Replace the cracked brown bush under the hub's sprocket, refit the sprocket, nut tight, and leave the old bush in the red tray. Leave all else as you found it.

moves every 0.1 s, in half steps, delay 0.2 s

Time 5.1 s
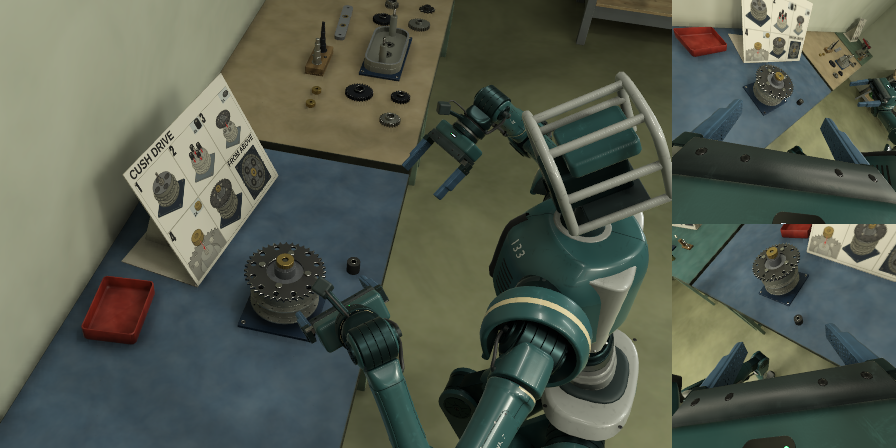C543 R557773580438566459451508587110e629786645 L510752477475550583584469544110e555786402

hold
B505501501
B517504503
B533508505
B544510506
B548511507
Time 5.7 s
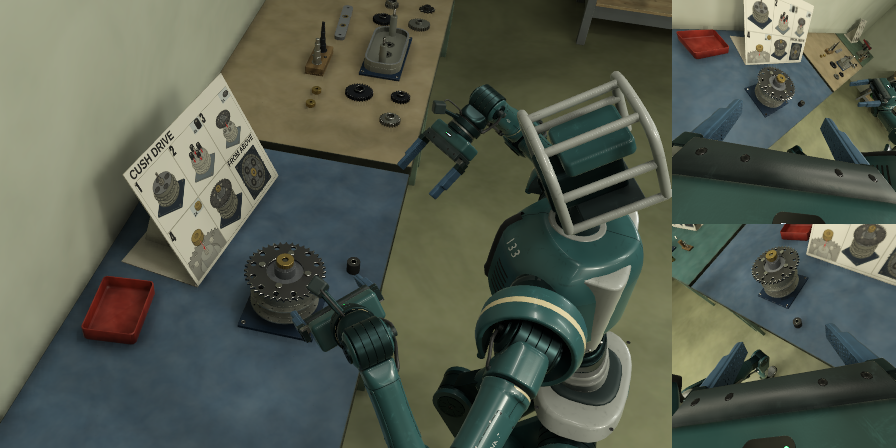C543 R552773581438566458450508587110e625786645 L506751477474549583584470544110e553786402

B543510506
B532507505
B515503502
hold
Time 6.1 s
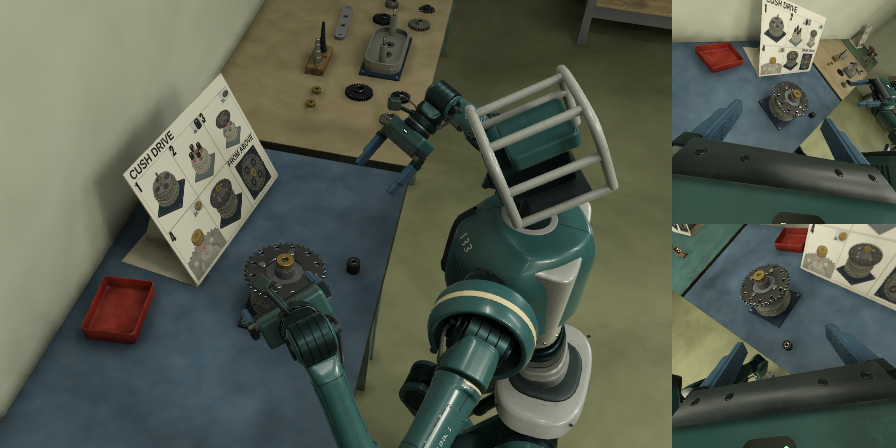C543 R530774582439567457449508586110e603786648 L485752478473550582583469546110e535786403

hold
hold
hold
hold
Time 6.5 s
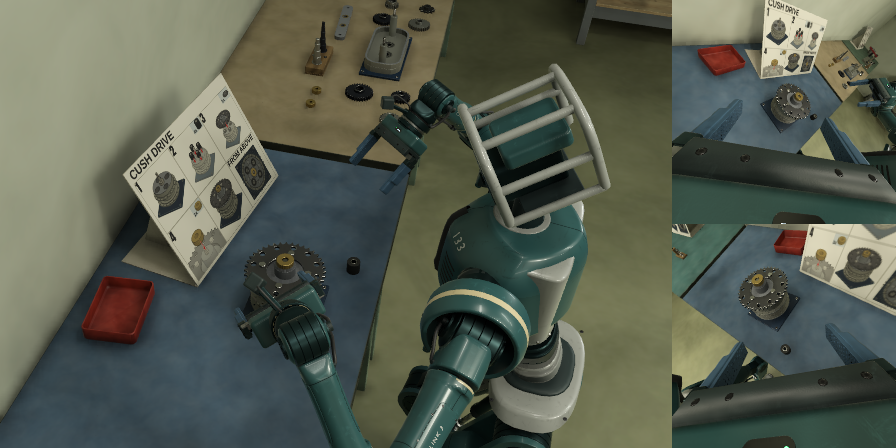C543 R528773582439566457449508585110e599786649 L484752478473550582583469546110e531786404

hold
E496502
E477512
E451526
E430537
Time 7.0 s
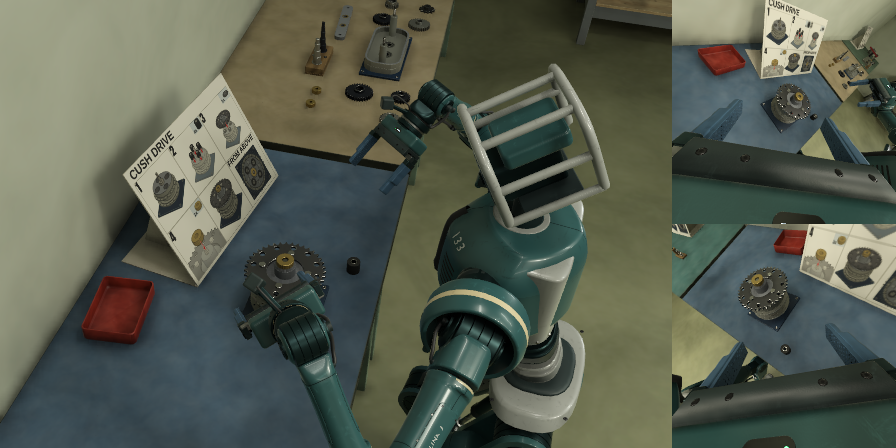C543 R528773583439566457449508585110e599786649 L484752478473550582583469546110e532786404

E429538
E450527
hold
hold
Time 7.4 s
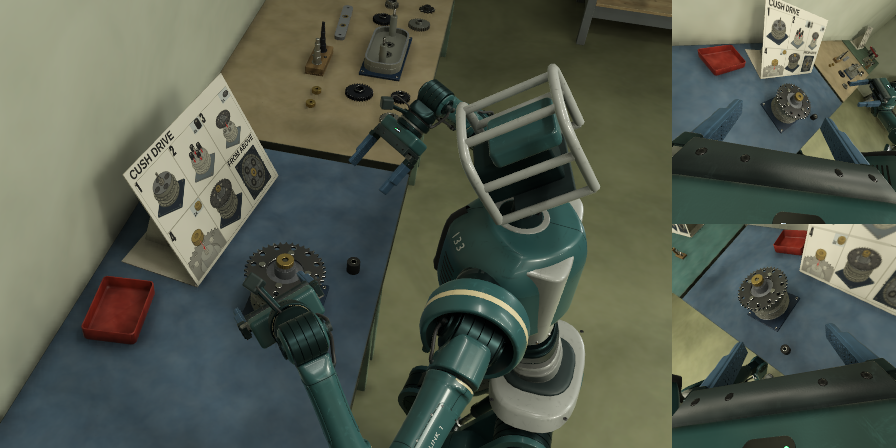C543 R528773583439566457449508585110e599786649 L484752478473550582583469546110e531786404

hold
hold
hold
hold
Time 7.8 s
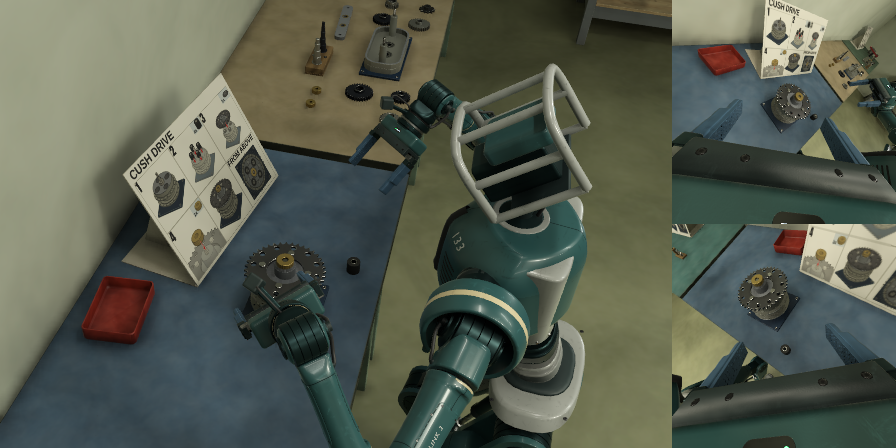C543 R528773583439566457449508585110e599786649 L484752478473550582583469546110e531786404

R490502492503502495497
R479506480504506489500
R463510463506508482490
R450514452511512475483
R445514445512514471500
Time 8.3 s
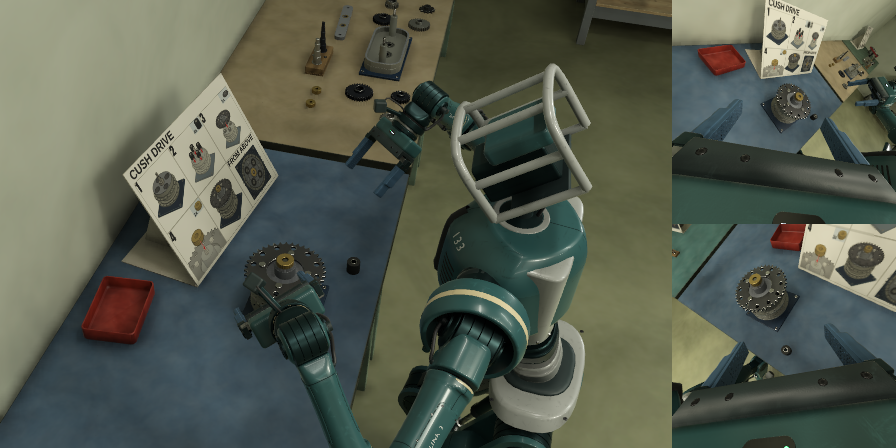C543 R525774579442571460452509587103e592785648 L484752478473550582583469546110e531786404

R444514443514514470491e386442449
R444516443514514470500e410422454
R442514443514514468491e421416450
R442514443512514469500e427422438 Le500500500
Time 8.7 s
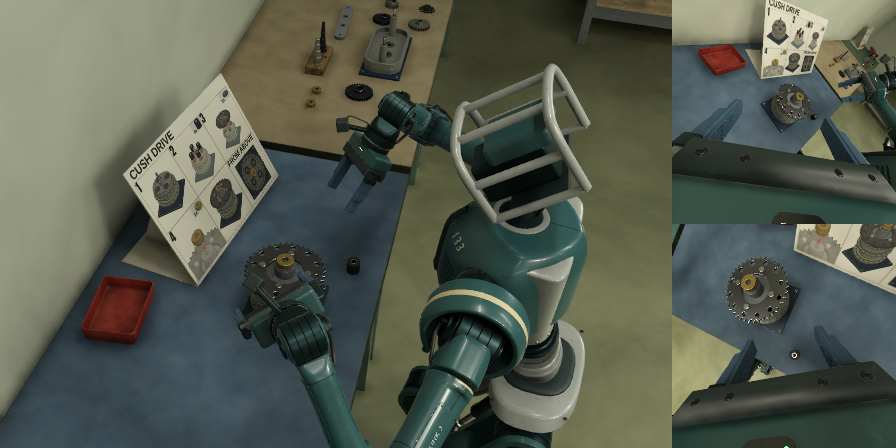C543 R513778567456586474463509592081e565777639 L484752478473550582583469546110e531786404

R444514441512514471491e430434425
R446512440512514471500e436438416
R446512440512514471491e443444408
R444512443512514471500e449448399
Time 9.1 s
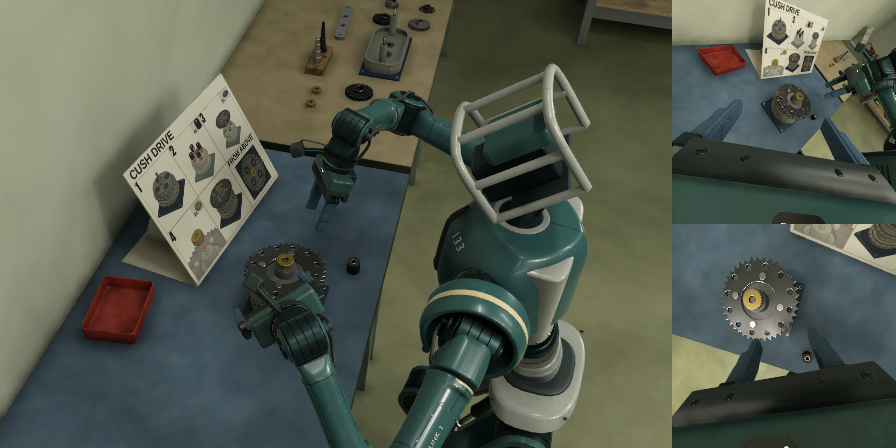C543 R500781555475596488475506597063e549760625 L484752478473550582583469546110e531786404

R449512446510514471497e462454400
R462508457505510478500e474470418
R476506473503506487500e486482446
R487504487
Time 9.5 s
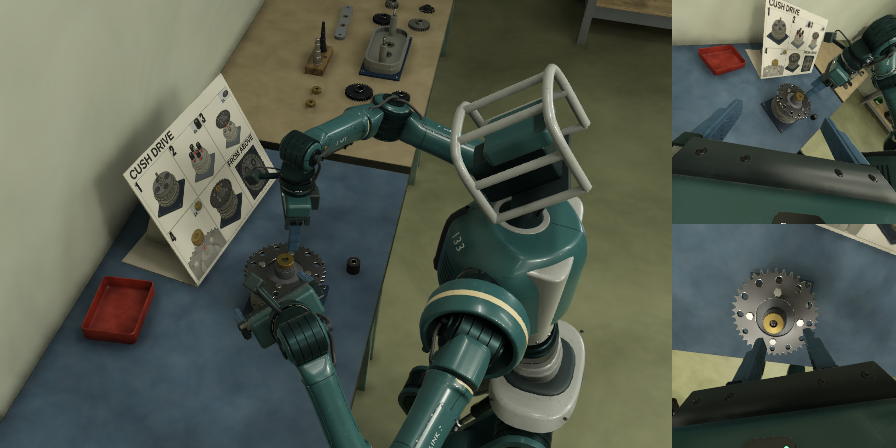C543 R489784543496600499487500599052e538748603 L484752478473550582583469546110e531786404

hold
R500500500
hold
R500500500500500500497
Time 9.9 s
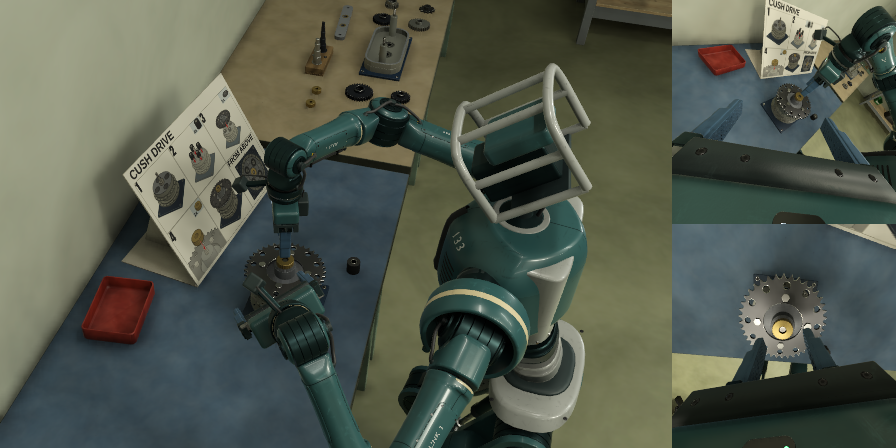C543 R487784540500600500489500599052e536745595 L484752478473550582583469546110e532786404

R502508498500506500500
R503516497500510500497
R503528497498514500500
R503538497498514500500
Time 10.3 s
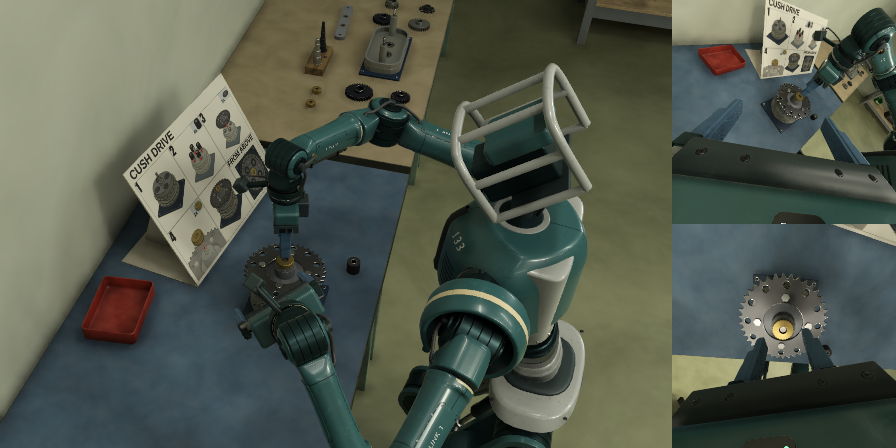C543 R487785540500600500491500600046e536746595 L484752478473550582583469546110e532786404

R502540498500510500500
R500534498
R500528500
R500522500500500500497
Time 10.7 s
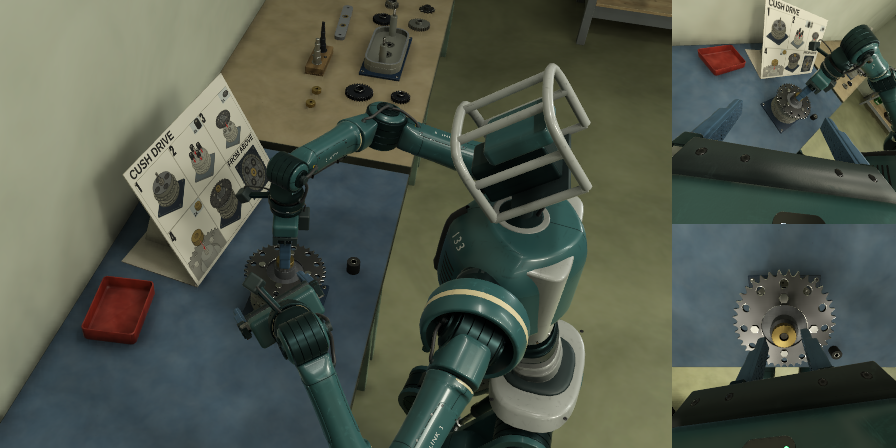C543 R488793540500600500500500600046e535749597 L484752478473550582583469546110e531786404

R500514500500500500497
hold
hold
R500500500500500500497
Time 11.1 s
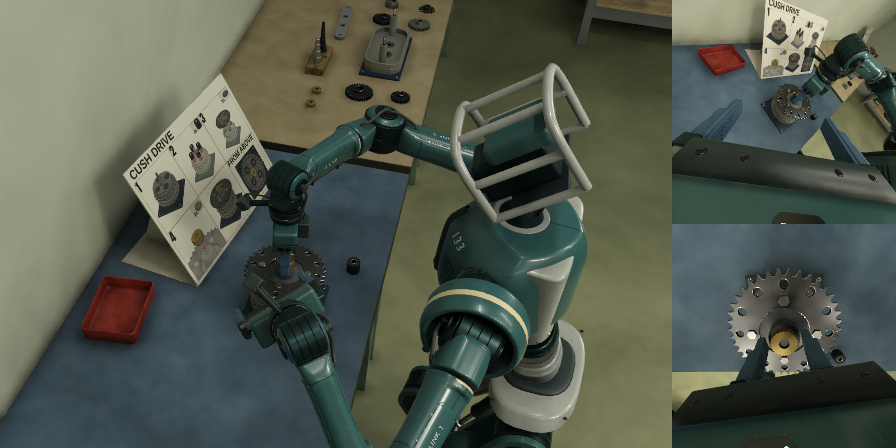C543 R488797540500600500500500600046e535752597 L484752478473550582583469546110e531786404

hold
hold
hold
R500498500500500500460
R500498500500500500460
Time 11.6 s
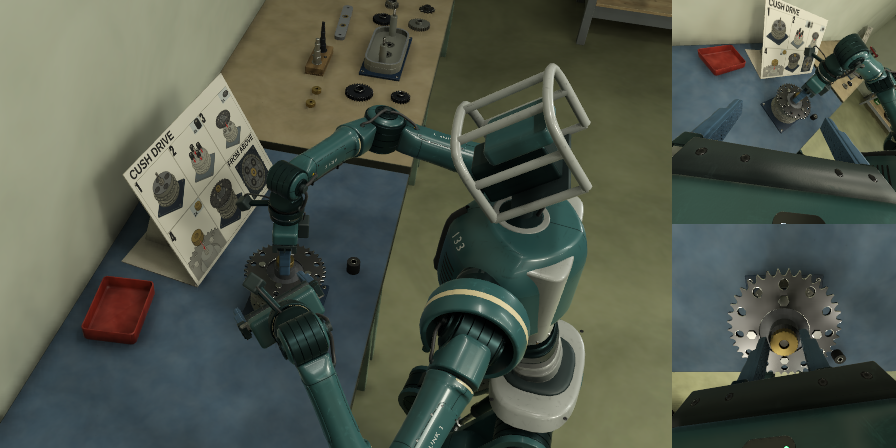C543 R488797540500600500500500600043e535752597 L484752478473550582583469546110e531786404

R500500500500500500465
hold
R500500500500478500500
R500500500500438500500
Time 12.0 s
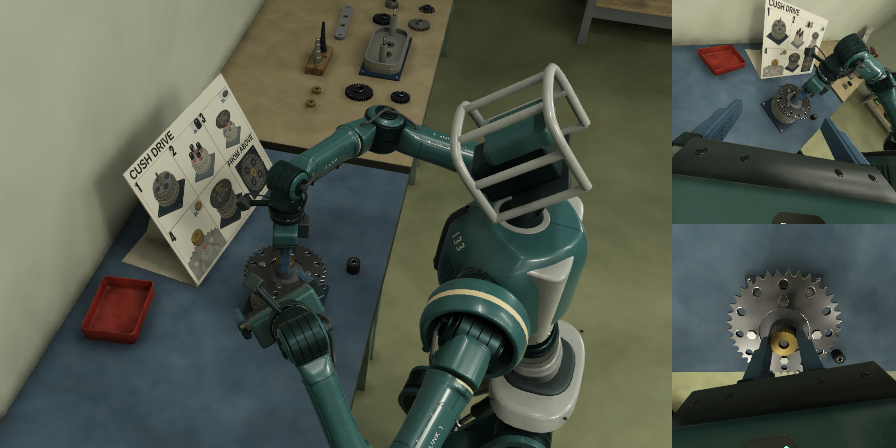C543 R488797540500600500500500600034e535752597 L484752478473550582583469546110e531786404

R500500500500408500500
R500500500500396500500
R500500500500392500500
R500500500500392500500
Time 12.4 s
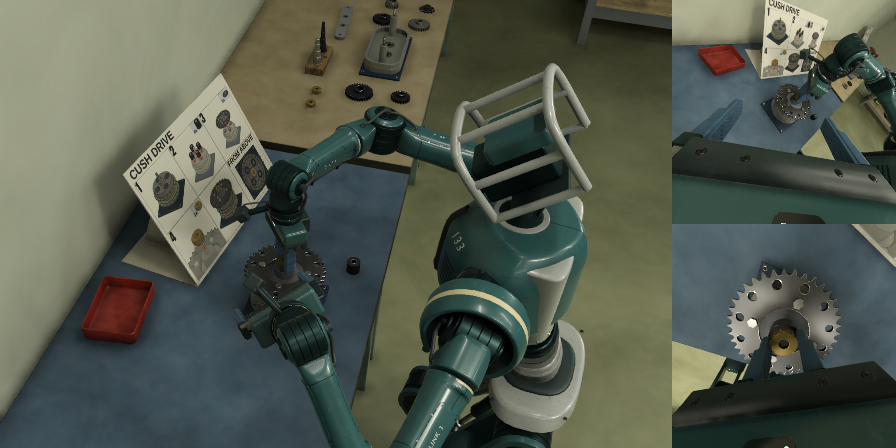C543 R488797540500600500451500587034e535752597 L484752478473550582583469546110e532786404

R500500500500390502500
R500498500500388502500
R500498500500390502500
R500498500500392502500
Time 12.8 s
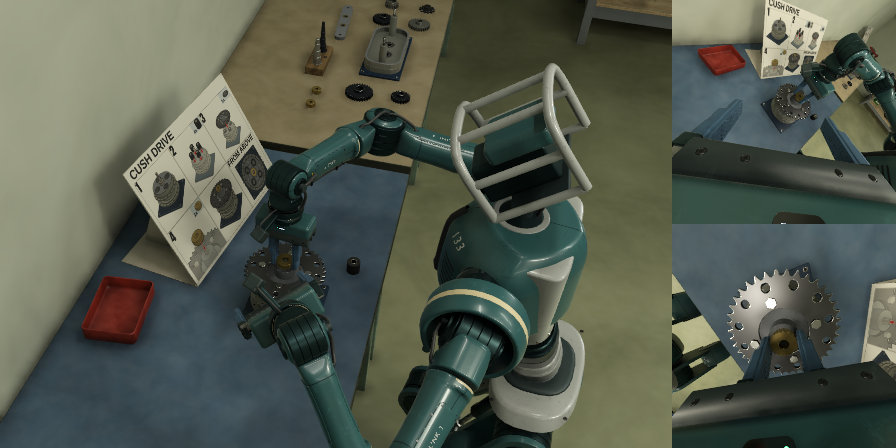C543 R488797540500600500406501533034e535753597 L484752478473550582583469546110e531786404

R500498500500390502500
R500498500500390502500
R500498500500390502500
R500498500500390502500
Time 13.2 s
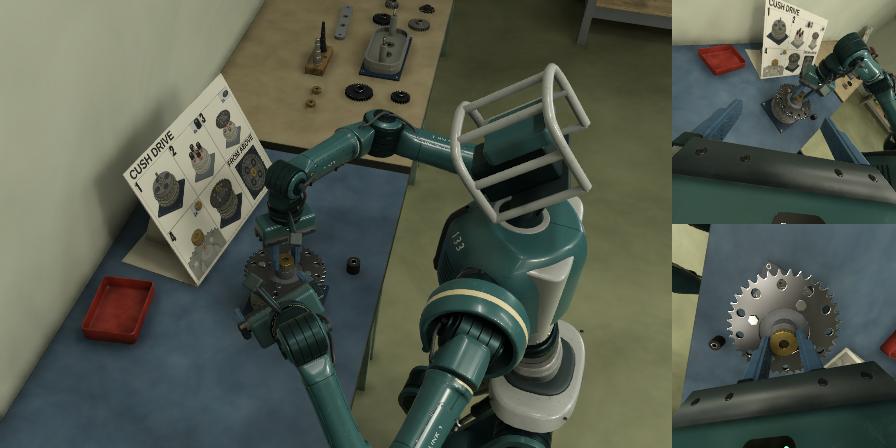C543 R488797540501600500418501443034e535754597 L484752478473550582583469546110e531786404

R500498500500390502500
R500498500498390502500
R500498500498392502500
R500500500500398502500
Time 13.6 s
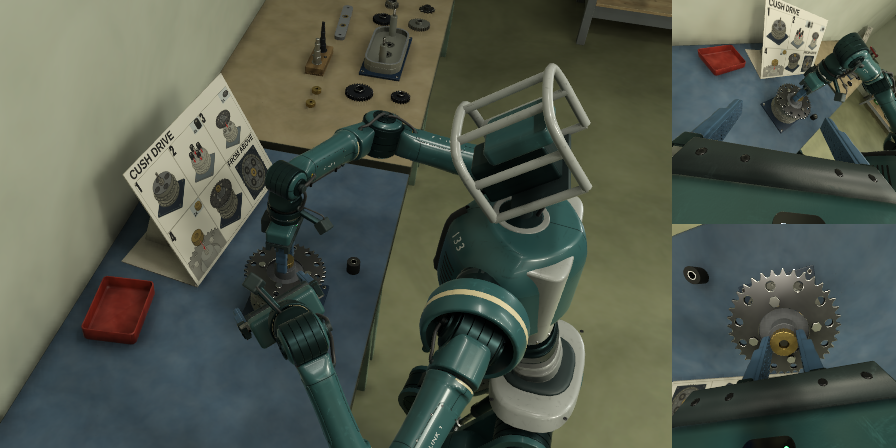C543 R488797540501600501486501401034e534754597 L484752478473550582583469546110e532786404

R500500500500424500500
R500500500500464500500
R500500500500490500510
hold
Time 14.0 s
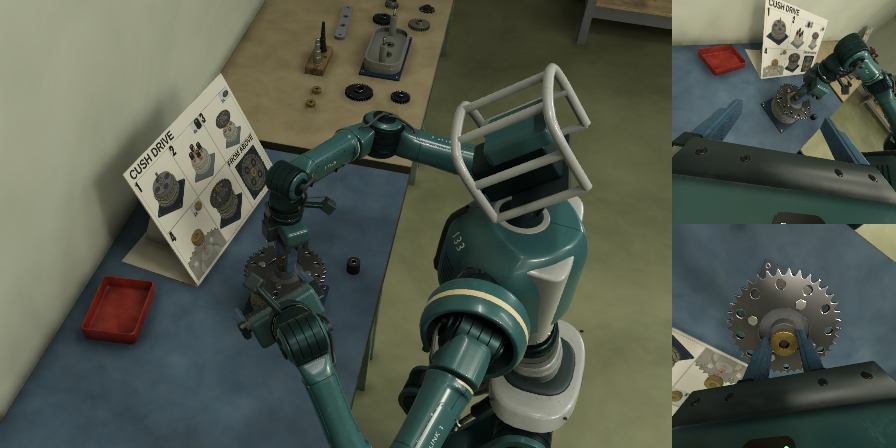C543 R488797540500600500548500412034e534755597 L484752478473550582583469546110e532786404

hold
hold
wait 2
R500500500500526500500
R500500500500554500500
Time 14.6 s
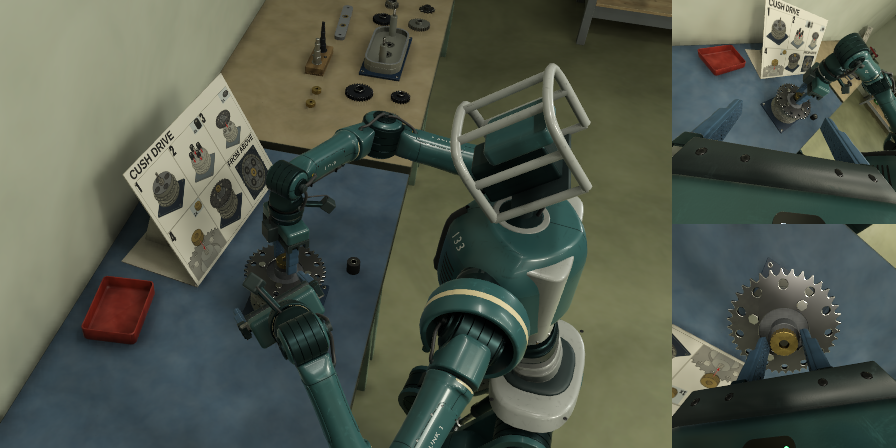C543 R488797540500600500550500413044e534755597 L484752478473550582583469546110e532786404

R500500500500578500500
R500500500498598500500
R500500500498608500500
R500500500500608498500
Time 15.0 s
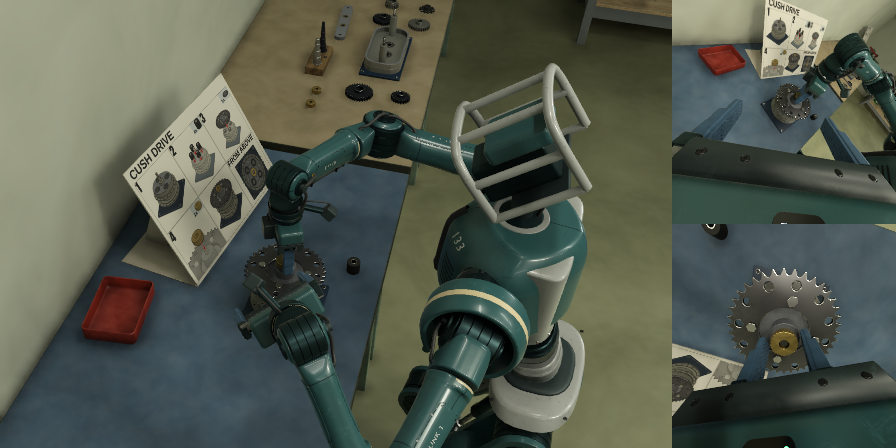C543 R488797540500600501516501401044e534755597 L484752478473550582583469546110e531786404

R502500500500608498500
R502500500500608500500
R500498500500608500500
R500498500498610500500
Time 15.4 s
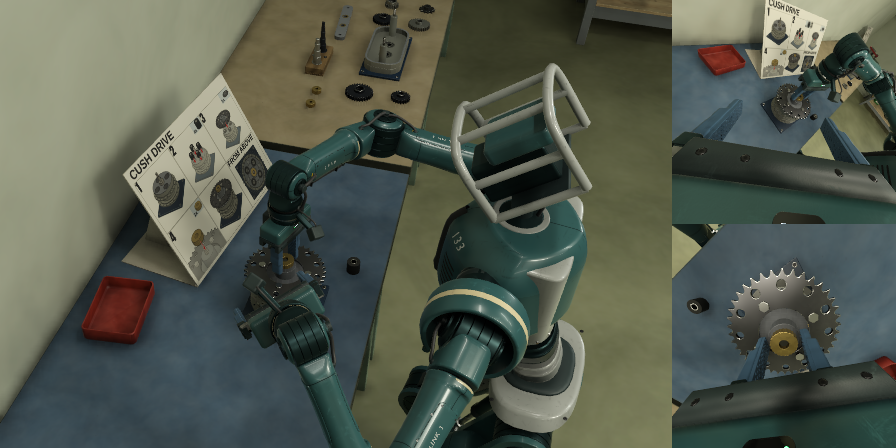C543 R488797540501600500438501421044e535754597 L484752478473550582583469546110e531786404

R500500500498610500500
R500500500500608500500
R500500500500610500500
R500500500500608500500
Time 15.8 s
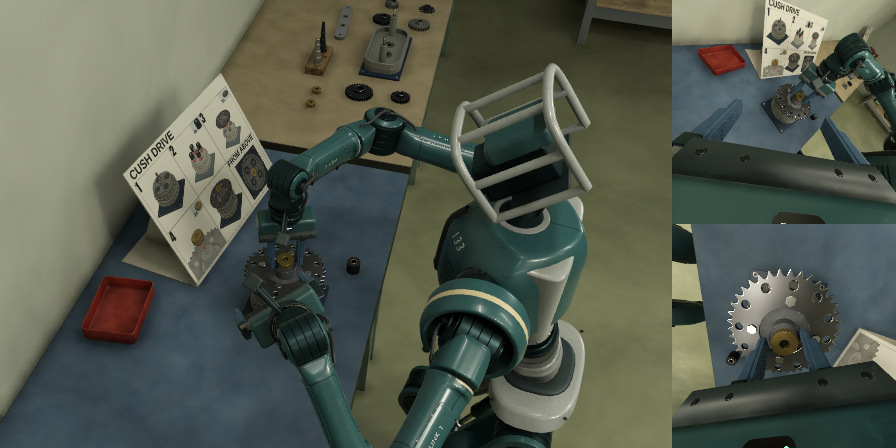C543 R488797540500600500400500492044e535753597 L484752478473550582583469546110e531786404

R500500500500610498500
R500500500498610498500
R500500500500608500500
R500500500500608500500
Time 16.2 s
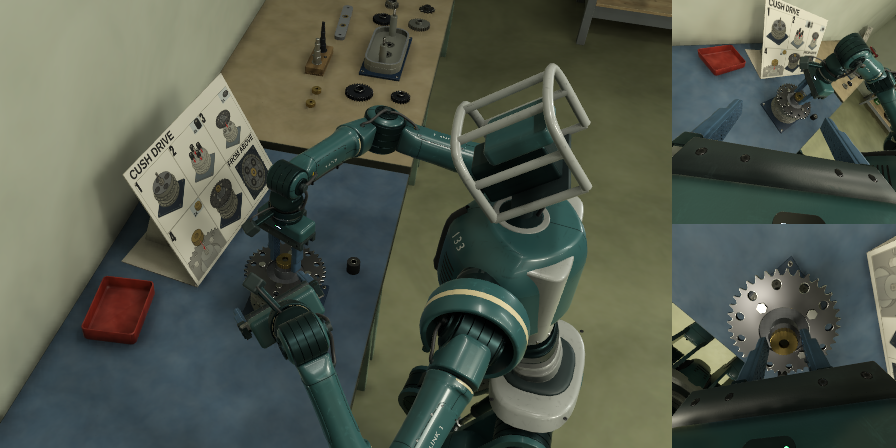C543 R488797540500600500427500568044e535752597 L484752478473550582583469546110e531786404

R500500500500608500500
R500500500500610500500
R500500500500610500500e500502500
R500500500500610498500
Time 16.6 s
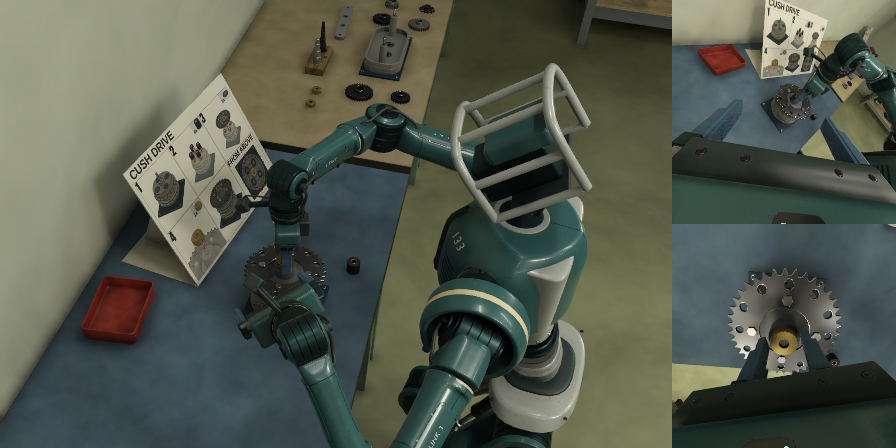C543 R488797540500600500501500600044e535751597 L484752478473550582583469546110e532786404

R500502500500610498500
R500500500500608500500
R502500500500608500500
R500500500500606500500
